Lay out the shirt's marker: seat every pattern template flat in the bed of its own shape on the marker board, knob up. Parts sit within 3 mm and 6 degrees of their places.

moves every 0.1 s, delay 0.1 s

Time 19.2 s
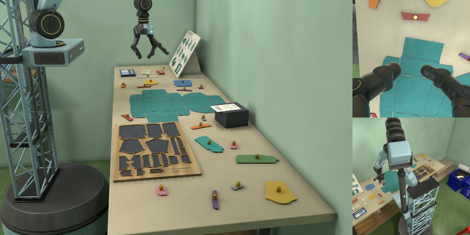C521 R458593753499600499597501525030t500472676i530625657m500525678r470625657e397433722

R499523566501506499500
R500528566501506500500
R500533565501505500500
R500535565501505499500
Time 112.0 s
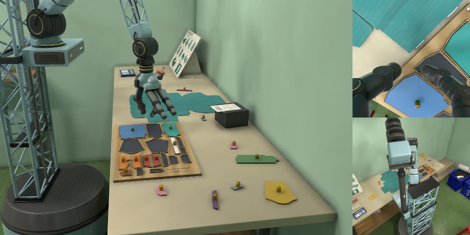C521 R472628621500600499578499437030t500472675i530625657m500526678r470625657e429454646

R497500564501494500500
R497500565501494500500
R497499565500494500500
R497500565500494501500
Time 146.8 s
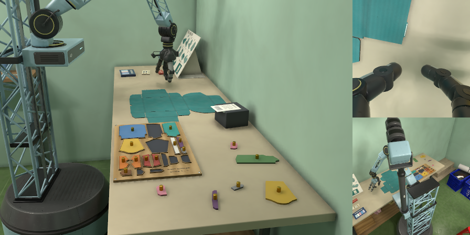C521 R489628769499600499463500593030t500473675i530625657m500526678r470624657e447470711

R493500578501491499500
R493500578501492500500
R493499579500492500500
R494499579501491499500
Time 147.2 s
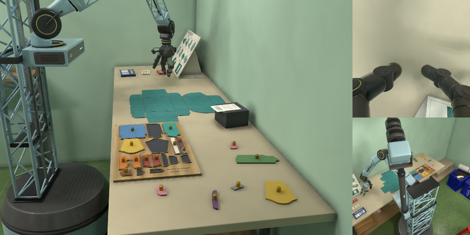C521 R486628801499600500452500588030t500473675i530625657m500526678r470624657e447480730

R493500579501491499500
R493500579501491499500
R493500579500492499500e492541546
R494500577501492499500e490544546
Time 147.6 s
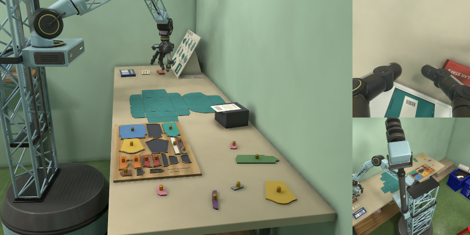C521 R483627833499600500441500581030t500473675i530625657m500526678r470624657e445495749

R494502572501492499500
R495502565501493499500
R495503558501494499500
R496504550501495499500
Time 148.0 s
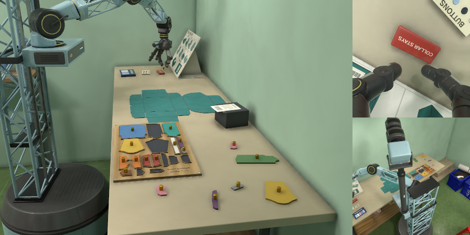C521 R481628859499600499434500575030t500473675i530625657m500526678r470624657e440509763

R496506543501495499500
R498506530
R500506517501498499500
R501503506
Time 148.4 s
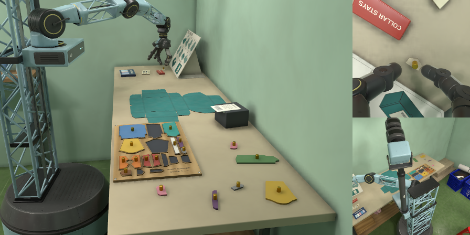C521 R479631878499600500429500570030t500473675i530625657m500526678r470624657e430530778

hold
R501499500
hold
Rm500498500
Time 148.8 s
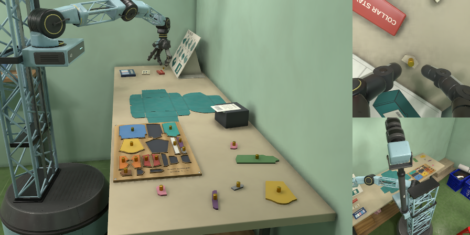C521 R479631879500600500428500570030t500473675i530625657m500526678r470624657e429530778

R500504500t500504501m500495500
R500510500m500494500
R500513500t500504500m500494499
R500512500t500506500m500494500
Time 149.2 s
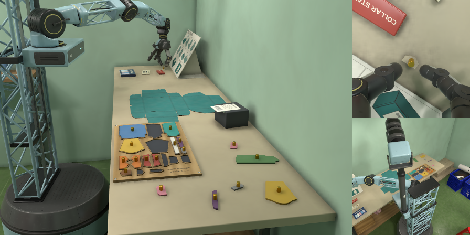C521 R479633879500600500428500570024t500475676i530625657m500522678r470624657e429532779

R500509499t500506500m500495500
R500506499m500495500
R500502500t500506500m500495500
Rt500506500m500495500
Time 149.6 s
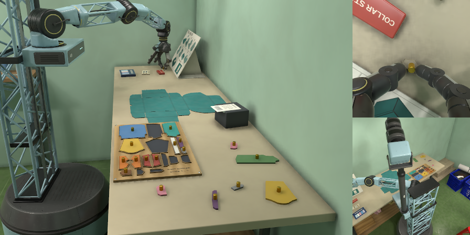C521 R479637878500600500428500570011t500481676i530625657m500515678r470624657e429535779

Rt500502499m500498499
Rt500504498i500497502m500493497r500498502
Rt500507496i500493506m500487494r500494505
Rt500509496i500493506m500485493r500493506
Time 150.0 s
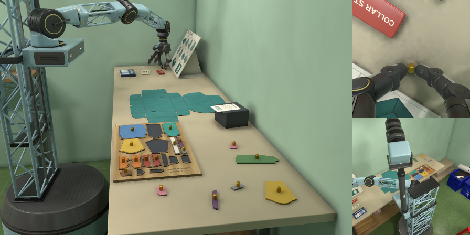C521 R479637879500600500428500570008t500483676i530623658m500514678r470624658e429535779

Ri500492506r500492506
Rt500509496i500492506m500485494r500492506
Ri500492506r500492506
R500496498i500492505r500492505
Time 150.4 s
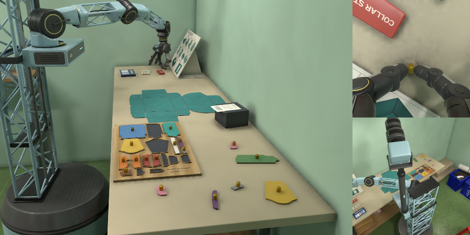C521 R479637879500600500428500570007t500484676i530615665m500513678r470615665e429535779

R500491496500501500500t500509497i500492505r500492505
R500484487500503500500i500492505r500492505
R499481475500506500500i500492505r500492505
R500481463500509500500i500492504r500493504
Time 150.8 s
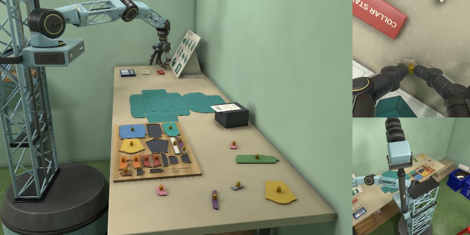C521 R479633875500600500430500572007t500484676i530604672m500513678r470605672e433524774

R499486455500511501500
R499490452500512501500i500496502e518454465
R499493446499513501500i500497501r500498501e515455462
R499495437499515501500e512454460
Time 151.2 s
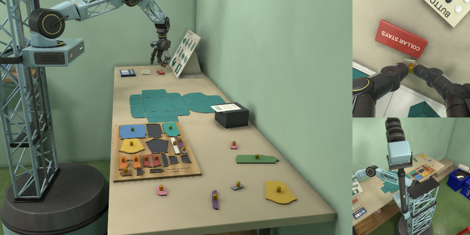C521 R479628860501600501441500580007t500484676i530597675m500513678r470599675e438507764

R499497430500517501500e509453458
R498499422500519501500e506453456
R498499416500520501500e503455455
R498499412499521501500
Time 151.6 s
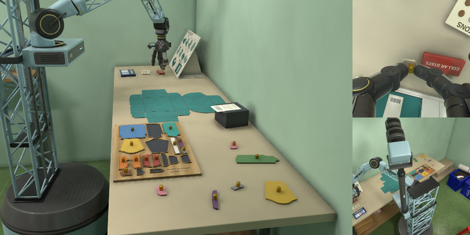C521 R478627828501600501464500593007t500484676i530595676m500513678r470598675e442483742

R498499412499522501500
R498500413499522501500
R499500413499521501500
R499500412499521501500
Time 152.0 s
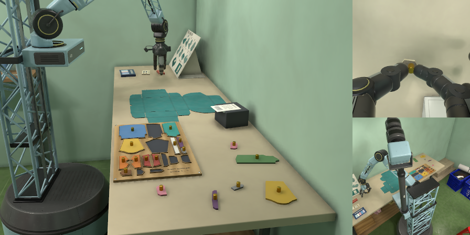C521 R478627797501600501491499600007t500484676i530595676m500513678r470598675e440470730

R498500412500521501500
R498500413500522501500
R499500413499522501500
R498499413499521501500
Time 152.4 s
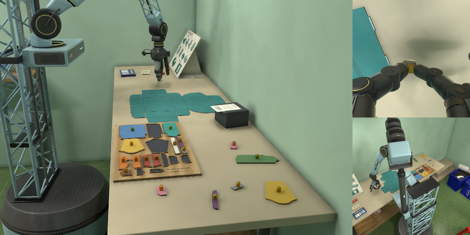C521 R478627756501600501525499597006t500484676i530595676m500513678r470598675e437458709

R498500413499521501500
R498500412499521501500
R498500413499521501500
R498500413500521500500
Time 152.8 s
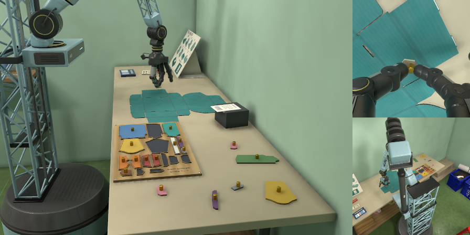C521 R477627725500600500550500587006t500484676i530595676m500513678r470598675e436454696

R498500413500522500500
R498500413499522500500
R498500413499521501500
R498500413499521500500
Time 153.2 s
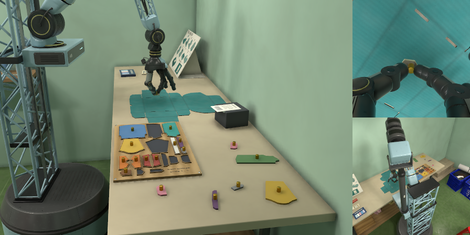C521 R477627685500600500576500564007t500484676i530595676m500513678r470598675e434451670

R498500413499521500500
R498500413499521500500
R498500413500521500500
R498500412500522500500
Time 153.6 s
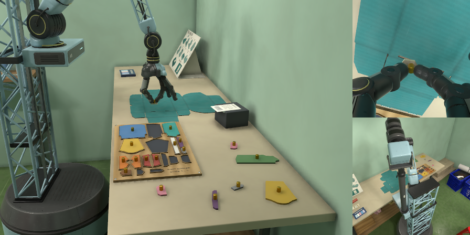C521 R476627649500600500592500539007t500484676i530595676m500513678r470598675e429453649

R498499413499522500500
R498499414499521500500
R498500414499521500500e486513455
R498500412500521500500e487516456
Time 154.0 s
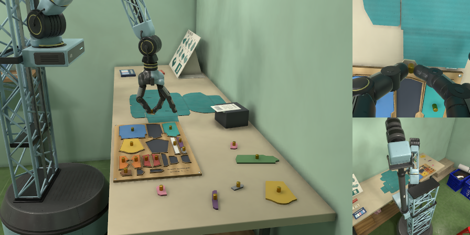C521 R476627614500600500600500509007t500484676i530595676m500513678r470598675e423457630

R498500413500521500500e489518460
R498500414499521500500e491520464
R498500414499522499500e492523465
R498500413499522499500e494526466
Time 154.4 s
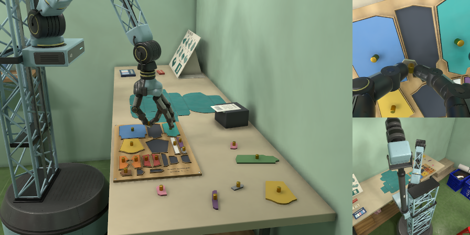C521 R476627582499600501598501483007t500484676i530595676m500513678r470598675e420463618

R498500413499521500500
R498500414499521500500
R498501414499521499500
R498501416499521499500
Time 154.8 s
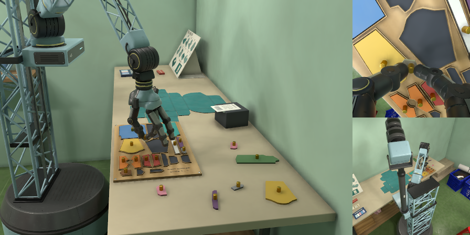C521 R475627547499600501588501453007t500484676i530595676m500513678r470598675e419476604

R499503421498519500500
R500505435498516500500
R500506451499512499500
R499505469499508499500
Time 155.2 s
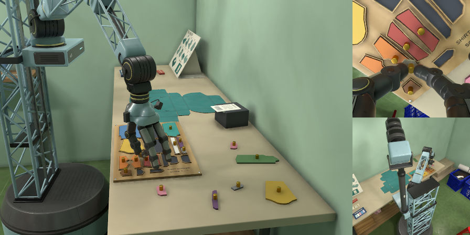C521 R475629512499600501571501429007t500484676i530595676m500513678r470598675e418498589

R500504483
R501502495498501500500
R500501499
hold
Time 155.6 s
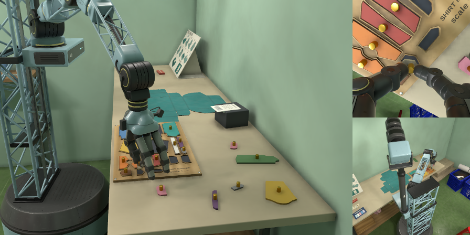C521 R475630506499600500567500426007t500484676i530595676m500513678r470598675e419502588

hold
R501503500
R500507500500501500500
R500510500
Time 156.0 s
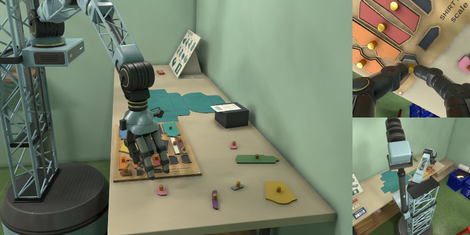C521 R475631505500600500567500426007t500484676i530595676m500513678r470598675e419503588

R500509500
R500506501
R500504500
R500503500
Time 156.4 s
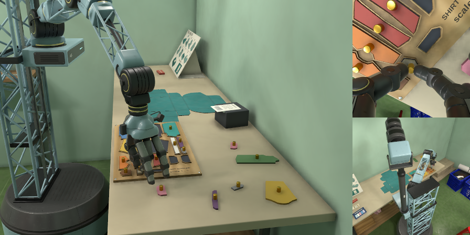C521 R475634505499600500566500425007t500484676i530595676m500513678r470598675e419505587

R500502500
hold
R500501500
hold
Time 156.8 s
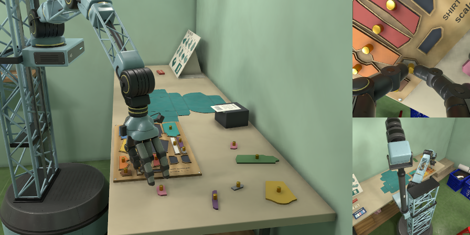C521 R475635505500600500566500425006t500484676i530595676m500513678r470598675e419505587

hold
R500500500t500505498m500493497
Rt500500499m500499500
Rt500499500m500501500
Rt500499500
R500499501t500499500m500501500
R500497501t500499500
R501493501t500495500i500502499m500505500r500502499
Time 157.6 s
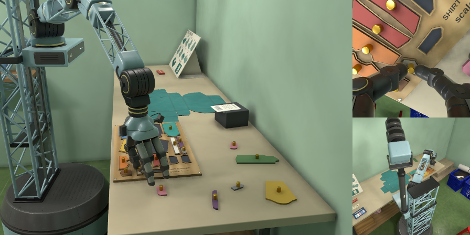C521 R475635506500600500566500425011t500482676i530595676m500516678r470598675e419505587

R501487501500499500500t500492500i500514492m500509500r500514492
R504480507500497500500t500491500i500520489m500509500r500516490
R509473515500493500500t500494500i500518490r500515490
R517467529500487500500i500513491r500512491
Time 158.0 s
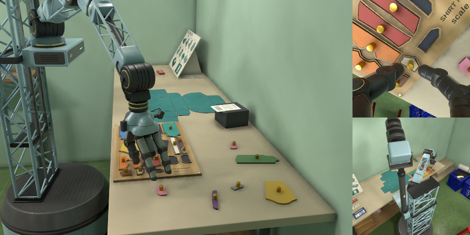C521 R476629507500600500568500427026t500474676i530610668m500524678r470611668e419498590

R523464541500481501500i500511492r500511491
R528465553500476501500i500508493r500509493
R531468561501473501500i500506495
R529475565501471501500
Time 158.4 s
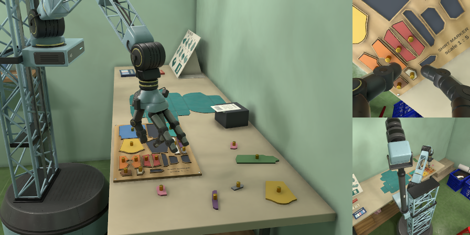C521 R484617522500600499584499445029t500473676i530622659m500525678r470622659e420486598

R528481566501471500500
R525489566501471500500e500474523
R522494566501471501500e501480520
R518498565501470501500
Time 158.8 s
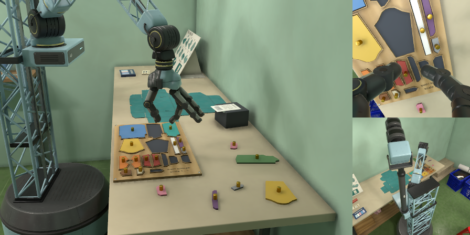C521 R496608552500600499599500489029t500473676i530625657m500525678r470625657e421470611

R516500566501471500500
R513500565501471500500
R511500565500471500500
R508500565500471501500
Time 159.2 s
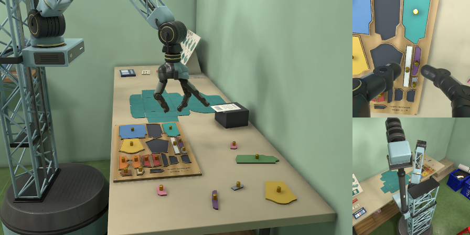C521 R502608579500600499595500531029t500473676i530625657m500525678r470625657e422463620

R506499564501471500500
R503499563501471500500
R501500562501471500500
R498500562501471501500
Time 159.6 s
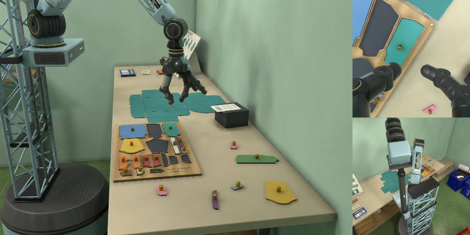C521 R504608605501600499574500567029t500473676i530625657m500525678r470625657e422458628

R496500560501471501500
R493499559500471500500
R491500559500471500500
R489500557501471500500
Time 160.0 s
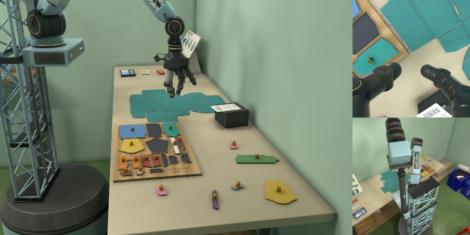C521 R501608630501600499540501592029t500473676i530625657m500525678r470625657e422453635

R487500555501471501500
R484500554501471501500
R483499554500471500500e498493510
R480500552500471500500e498494509
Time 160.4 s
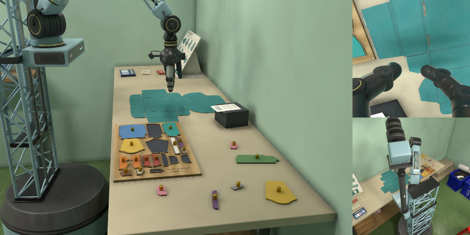C521 R495608653500600500499500600029t500473676i530625657m500525678r470625657e422450640

R479500549501471501500e498494510
R477500548501471501500e499494511
R476500547501471500500e499494511
R474500545500471500500e499494511
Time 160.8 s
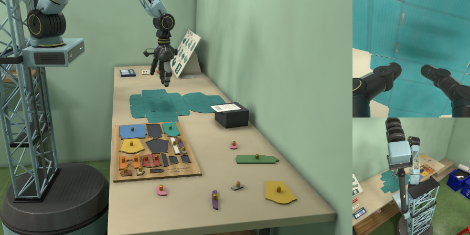C521 R486608673500600500458500591029t500473676i530625657m500525678r470625657e421447645

R473500543500471501500e499496511
R471500541500471501500
R470500539501472501500
R471500535501473500500
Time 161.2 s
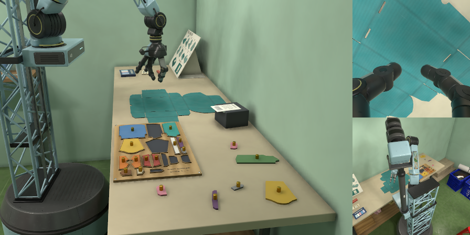C521 R476608688500600499428501570029t500473676i530625657m500525678r470625657e420445649

R474500530501476500500
R478500524500481501500
R483500517500486501500
R490500510501491501500
